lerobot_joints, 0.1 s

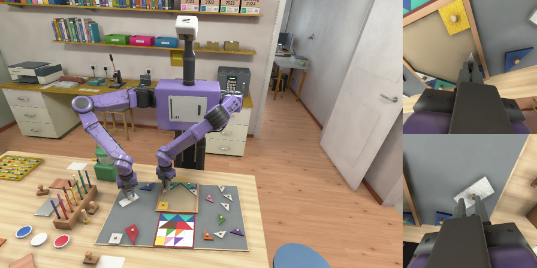R joints 97 64 42 119 -94 -62 58, 364 -284 54, 0 0 -100, 35 -94 0, 23. L joints 100 -17 48 95 -68 -53 89, 305 -100 66, 0 0 -100, -51 -86 0, 10. Torso joints 805. Base. Camera 1161 67 907, -86 1 -51, -1 100 4
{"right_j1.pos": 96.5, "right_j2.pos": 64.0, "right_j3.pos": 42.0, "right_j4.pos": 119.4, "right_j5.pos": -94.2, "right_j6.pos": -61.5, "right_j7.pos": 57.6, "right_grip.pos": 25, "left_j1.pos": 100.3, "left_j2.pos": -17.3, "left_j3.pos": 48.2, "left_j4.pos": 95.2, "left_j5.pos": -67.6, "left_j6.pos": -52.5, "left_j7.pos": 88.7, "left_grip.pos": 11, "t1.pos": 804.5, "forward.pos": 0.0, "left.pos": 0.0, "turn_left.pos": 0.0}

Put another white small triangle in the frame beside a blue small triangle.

{"right_j1.pos": 96.3, "right_j2.pos": 64.2, "right_j3.pos": 42.1, "right_j4.pos": 118.0, "right_j5.pos": -93.6, "right_j6.pos": -60.9, "right_j7.pos": 57.6, "right_grip.pos": 25, "left_j1.pos": 98.2, "left_j2.pos": -17.4, "left_j3.pos": 49.7, "left_j4.pos": 94.4, "left_j5.pos": -69.3, "left_j6.pos": -54.7, "left_j7.pos": 90.9, "left_grip.pos": 8, "t1.pos": 803.5, "forward.pos": 0.0, "left.pos": 0.0, "turn_left.pos": 0.0}
